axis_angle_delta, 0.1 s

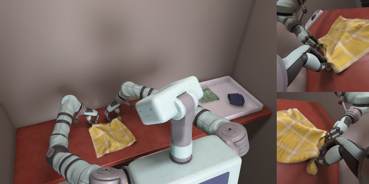R 608 85 37, 0 0 -100, 10 99 0, 21, tips 13 22 105, 18 57 105, 3 55 105. L 607 191 38, 0 0 -100, -7 100 0, 0, tips 10 -33 103, 17 -39 105, 4 -38 105. Base. Camera -274 268 947, 72 -28 -63, -36 -93 -1

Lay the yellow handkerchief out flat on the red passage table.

right position: -0.1 0.0 0.1; gripper: 2.2; thumb: 0.0 -0.1 0.0; index: 0.0 -0.1 0.0; middle: 0.0 0.0 0.1
left position: 0.0 0.0 0.0; thumb: 0.4 -1.3 -0.5; index: -0.1 1.1 -0.6; middle: 0.0 0.6 -0.3
base: 0.0 0.0 0.0
